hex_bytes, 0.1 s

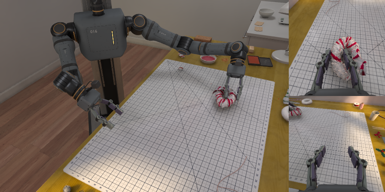R -136 592 644, 77 58 -28, -34 0 -94, 70. L 385 664 859, -23 66 -71, -95 0 31, 38. Camera 730, -2 61 80, 100 4 0

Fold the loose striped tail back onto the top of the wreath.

80080080080080080057D755792760800800800B08
